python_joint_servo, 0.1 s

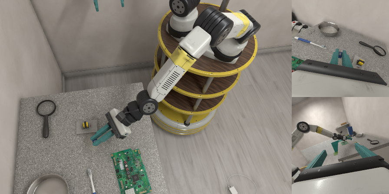R joints 95 24 20 117 55 95 38, 358 -418 241, 72 70 -7, 68 -72 -13, 110. L joints -18 56 -7 81 138 16 31, 875 -99 76, 75 -41 -52, -48 -88 -1, 14. Camera 1054 195 953, -45 -24 -86, -55 83 6
right.servo_j([1.657, 0.416, 0.348, 2.047, 0.968, 1.662, 0.671])
right.gripper.move(0.110)
left.servo_j([-0.315, 0.973, -0.129, 1.414, 2.404, 0.284, 0.535])
left.gripper.move(0.014)

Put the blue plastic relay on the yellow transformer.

left.servo_j([-0.225, 0.967, 0.063, 1.401, 2.159, 0.245, 0.589])
left.gripper.move(0.009)
